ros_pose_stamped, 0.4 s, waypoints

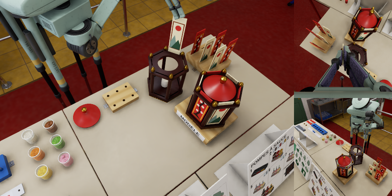R 589 260 408, 52 11 -85, 23 -97 2, 3. Base. Camera 929 -416 902, -32 44 -84, 79 61 2
pose: {position: {x: 0.5886, y: 0.2596, z: 0.4084}, orientation: {x: -0.954, y: -0.113, z: -0.276, w: 0.024}}
gripper: {position: 0.0032}
base: {forward: 0.0000, left: 0.0000, turn_left: 0.000}

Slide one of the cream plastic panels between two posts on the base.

pose: {position: {x: 0.5888, y: 0.2602, z: 0.2742}, orientation: {x: -0.954, y: -0.113, z: -0.276, w: 0.023}}
gripper: {position: 0.0000}
